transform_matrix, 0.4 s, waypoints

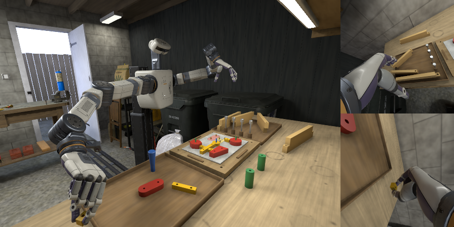R 378 -925 82, 16 -56 -81, 99 10 12, 5, tips 14 33 124, 15 61 125, 7 45 63, -10 42 56, -22 42 51. L 528 46 313, 0 0 -100, -100 0 0, 96, tips 15 12 123, 21 -106 124, 4 -106 125, -13 -107 122, -28 -104 102. Base. Camera 695 -1107 384, -43 87 -24, 90 44 -4
right matrix: -0.016 0.987 0.159 0.378 0.821 0.104 -0.562 -0.925 -0.571 0.121 -0.812 0.082; gripper: 0.005; thumb: 0.014 0.033 0.124; index: 0.015 0.061 0.125; middle: 0.007 0.045 0.063; ring: -0.010 0.042 0.056; little: -0.022 0.042 0.051
left matrix: 0.001 -1.000 0.001 0.528 -1.000 -0.001 0.000 0.046 0.000 -0.001 -1.000 0.313; gripper: 0.096; thumb: 0.015 0.012 0.123; index: 0.021 -0.106 0.124; middle: 0.004 -0.106 0.125; ring: -0.013 -0.107 0.122; little: -0.028 -0.104 0.102
base: 0.000 0.000 0.000

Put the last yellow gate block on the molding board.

right matrix: -0.016 0.987 0.159 0.378 0.821 0.104 -0.561 -0.924 -0.571 0.121 -0.812 0.115; gripper: 0.000; thumb: 0.016 0.042 0.122; index: 0.017 0.053 0.123; ring: -0.011 0.042 0.057; little: -0.021 0.041 0.052
left matrix: 0.000 -1.000 0.000 0.528 -1.000 0.000 0.000 0.046 0.000 0.000 -1.000 0.314
